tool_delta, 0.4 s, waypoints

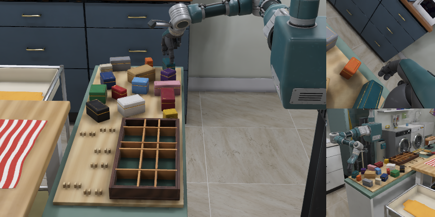R 28 769 1871, 1 100 0, -23 1 97, 77, tips 15 0 125, 24 92 125, 6 93 125, -10 40 66, -21 39 60. Base. Camera 1647, 0 47 88, 100 -1 0

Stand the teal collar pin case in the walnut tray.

R502496519500500497485t500506500i500491500m500492500r500500500l500500500 B500500500
